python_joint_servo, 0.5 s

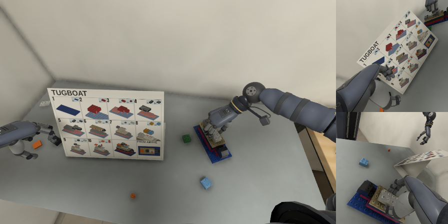R joints 46 61 -66 95 108 -67 -80, 431 -254 75, -3 2 -100, -17 99 3, 35, tips 15 21 125, 24 71 126, 6 71 125, -10 43 56, -22 42 51. L joints 78 99 -93 127 86 -39 -6, 394 357 195, 0 0 -100, -84 54 -1, 49, tips 15 -15 124, 24 -78 125, 7 -79 125, -10 -41 66, -21 -39 60. Torso joints 719. Base. Camera 123 -10 663, 60 -8 -79, -13 -99 0
right.servo_j([0.810, 1.058, -1.150, 1.657, 1.878, -1.168, -1.390])
right.gripper.move(0.035)
right.move_thumb(0.015, 0.021, 0.125)
right.move_index(0.024, 0.071, 0.126)
right.move_middle(0.006, 0.071, 0.125)
right.move_ring(-0.010, 0.043, 0.056)
right.move_little(-0.022, 0.042, 0.051)
left.servo_j([1.353, 1.721, -1.628, 2.208, 1.498, -0.684, -0.107])
left.gripper.move(0.049)
left.move_thumb(0.015, -0.015, 0.124)
left.move_index(0.024, -0.078, 0.125)
left.move_middle(0.007, -0.079, 0.125)
left.move_ring(-0.010, -0.041, 0.066)
left.move_little(-0.021, -0.039, 0.060)
torso.move(0.719)
base.move(0.000, 0.000, 0.000)

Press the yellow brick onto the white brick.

right.servo_j([0.786, 1.234, -1.116, 1.887, 1.904, -1.141, -1.321])
right.gripper.move(0.043)
right.move_thumb(0.015, 0.018, 0.124)
right.move_index(0.024, 0.076, 0.125)
right.move_middle(0.006, 0.076, 0.125)
right.move_ring(-0.010, 0.041, 0.063)
right.move_little(-0.021, 0.039, 0.057)
left.servo_j([1.389, 1.720, -1.697, 1.861, 1.770, -0.641, -0.414])
left.move_index(0.024, -0.079, 0.125)
torso.move(0.721)
